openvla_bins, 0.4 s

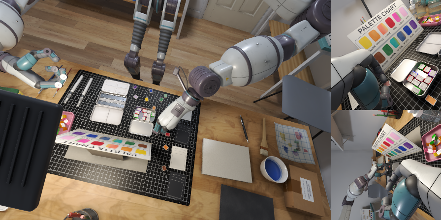R -335 -152 528, 91 -41 9, 38 89 24, 8, tips 24 38 134, 26 79 136, 9 55 93. L -13 66 663, -26 44 86, 55 -66 51, 1, tips 24 -41 133, 27 -70 136, 9 -55 79. Base. Camera 654, 17 -46 -87

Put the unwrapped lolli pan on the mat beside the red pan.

104 123 134 92 107 120 17 128 128 128 128 128 128 128 128 128 128 143 152 120 139 127 0 127 130 129 127 127 129 128 128 128 128 128 128
